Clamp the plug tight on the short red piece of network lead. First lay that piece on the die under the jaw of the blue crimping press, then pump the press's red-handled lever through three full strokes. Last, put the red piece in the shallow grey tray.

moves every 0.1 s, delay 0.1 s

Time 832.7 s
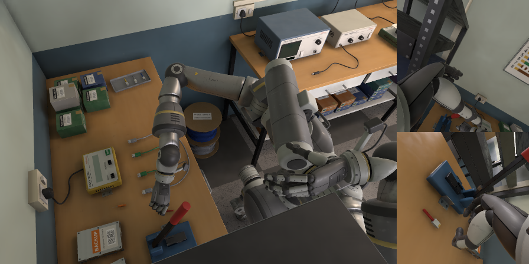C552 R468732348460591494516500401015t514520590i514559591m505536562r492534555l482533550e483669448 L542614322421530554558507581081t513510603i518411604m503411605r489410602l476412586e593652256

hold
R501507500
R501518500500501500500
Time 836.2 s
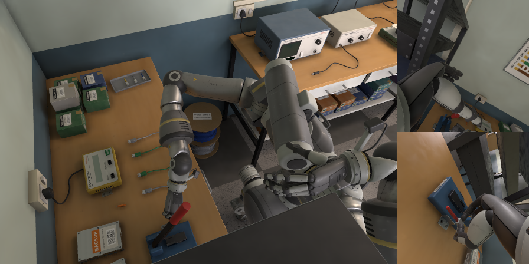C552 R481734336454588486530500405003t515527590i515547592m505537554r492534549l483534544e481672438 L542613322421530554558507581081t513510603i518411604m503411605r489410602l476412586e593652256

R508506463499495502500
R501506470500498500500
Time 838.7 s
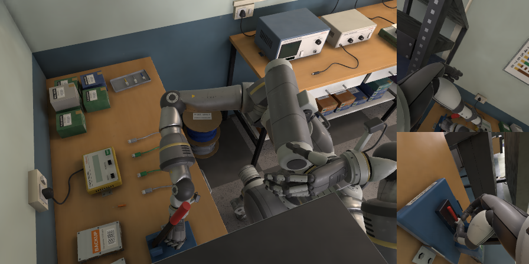C552 R480741320452586485530500405004t515526590i516547592m505538552r491535547l482535543e480679422 L542613322421530554558507581081t513510603i518411604m503411605r489410602l476412586e593652256

Rt500497500i499505500m500499503r500500501l500500501
Rt500493501i499509499m500499505r500499503l500499503
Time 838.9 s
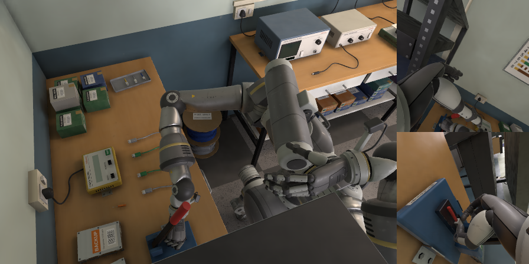C552 R480741320452586485530500405005t515526590i515549592m505537552r491535547l482535543e480679422 L542613322421530554558507581081t513510603i518411604m503411605r489410602l476412586e593652256

Rt500495500r500499506l501498503
Rt499498500m500500505l500499504
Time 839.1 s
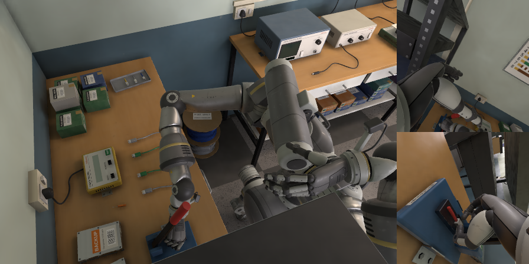C552 R480741320452586485530500405011t515522591i515554592m505536556r491534549l482534545e480679422 L542613322421530554558507581081t513510603i518411604m503411605r489410602l476412586e593652256

Rt500501500m500500505
R503495501r500500502l500500503
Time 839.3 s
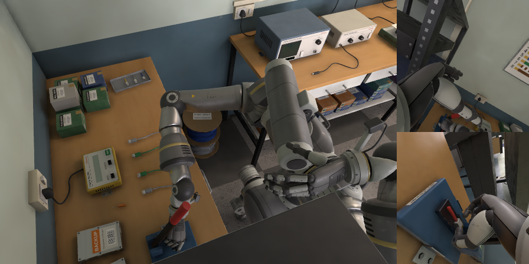C552 R480741320452586485530500405014t514521590i515557591m505536559r491534553l482533547e480679422 L542613322421530554558507581081t513510603i518411604m503411605r489410602l476412586e593652256

R507488503t500501500m500500503r500500502
R513479507
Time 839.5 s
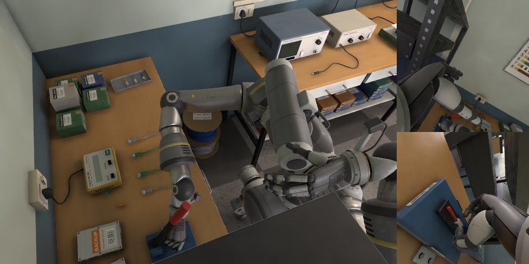C552 R480739321452586485530500405013t514521591i515557591m505536561r491534554l482533549e480677423 L542614322421530554558507581081t513510603i518411604m503411605r489410602l476412586e593652256

R520472512t500499500i500501500l501500501e500481511
R524465515500500497500e501475513
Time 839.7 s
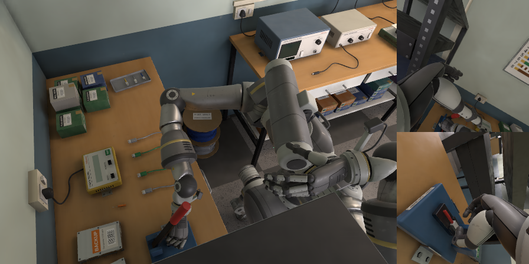C552 R484734323452586485530500405013t514522591i515557591m505536562r491534555l482533549e480674425 L542613322421530554558507581081t513510603i518411604m503411605r489410602l476412586e593652256

R525460516500501495500e502473515
R525456516500502493500t499497500i499503500e504471515
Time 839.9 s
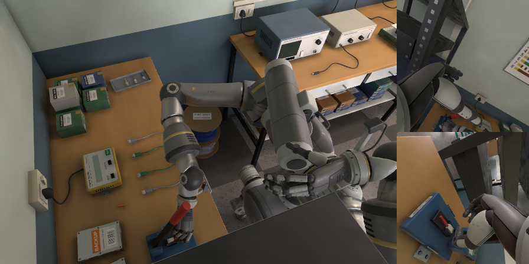C552 R489726326454588485530499404014t514521591i514558591m505536562r491534555l482533550e481668429 L542613322421530554558507581081t513510603i518411604m503411605r489410602l476412586e593652256

R524454516500503490500t500499500i500501500
R522453515501503489500t499497500i499503500
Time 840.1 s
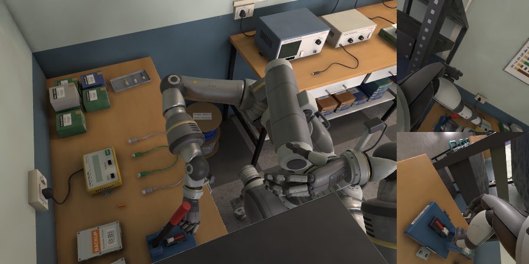C552 R495716330459590486528497404016t514520591i514559591m505536562r491534555l482533550e482661432 L542613322421530554558507581081t513510603i518411604m503411605r489410602l476412586e594652256

R520453513501503488500t500498500i500501500
R517451510500503487500t500496500i500504500
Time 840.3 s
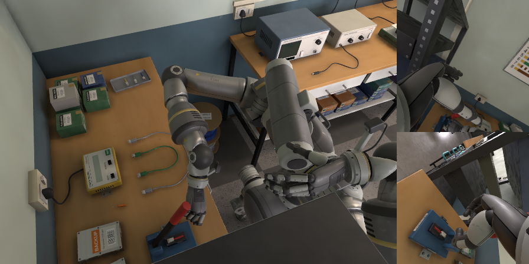C552 R500705333466593487525496403017t514519591i514560591m505536562r491534555l482533550e483656436 L542613322421530554558508581081t513510603i518411604m503411605r489410602l476412586e594652256

R514449508500503486500t500497500i500502500e508477511
R506448502500504485500t500497500i500503500e507480505
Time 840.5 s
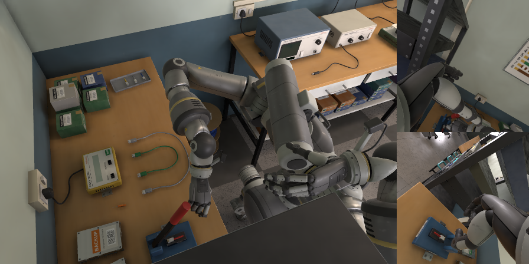C552 R504695335476596488522493403020t514517591i514562591m505536562r491534555l482533550e485651438 L542614322421530554558507581081t513510603i518411604m503411605r489410602l476412586e593652256

R496449494500504483500t499497500i499503500e504487497
R483463485501504485500
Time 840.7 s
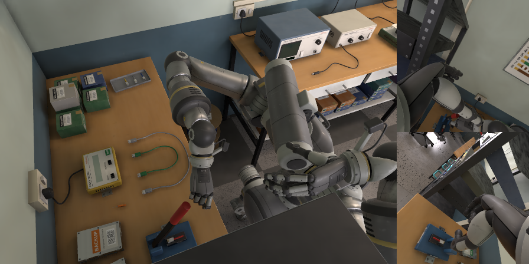C552 R505683335486598488518491402023t514515591i514563591m505536562r491534555l482533550e486648438 L542613322421530554558508581081t513510603i518411604m503411605r489410602l476412586e593652256

R470483476501503489500
R468505476500502493500
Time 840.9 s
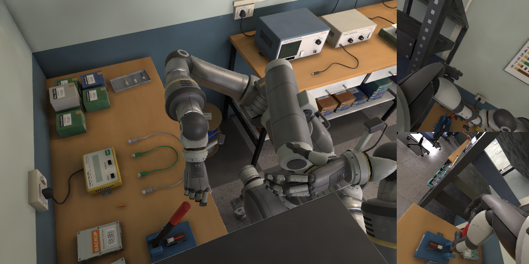C552 R500676331496599489514490402025t513513591i513565591m505536562r491534555l482533550e485649433 L542613322421530554558507581081t513510603i518411604m503411605r489410602l476412586e593652256

R474522483
R482527491e496515493
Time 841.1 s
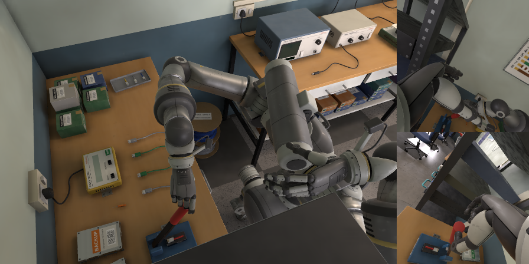C552 R494679326501599490513489401025t513513591i513565591m505536562r491534555l482533550e483653430 L542614322421530554558507581081t513510603i518411604m503411605r489410602l476412586e593652256

R489522495e498510497
R495513497e499506499
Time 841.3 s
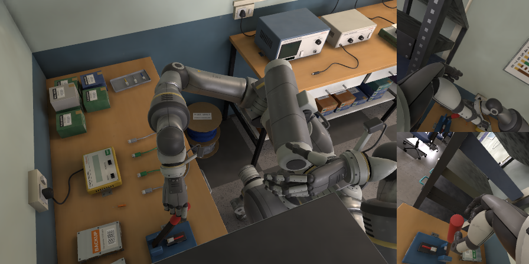C552 R490684325501599489513489401025t513513591i513565591m505536562r491534555l482533550e483655429 L542613322421530554558508581081t513510603i518411604m503411605r489410602l476412586e594652256

Re499503500
R499502500
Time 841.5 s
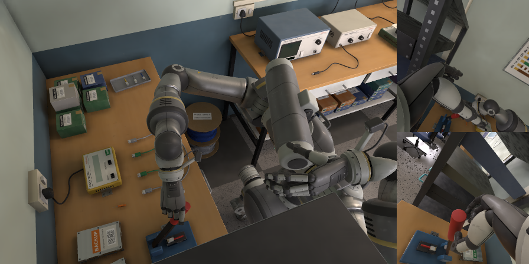C552 R490687324501599489513489401025t513513591i513565591m505536562r491534555l482533550e483656429 L542613322421530554558508581081t513510603i518411604m503411605r489410602l476412586e594652256

hold
hold
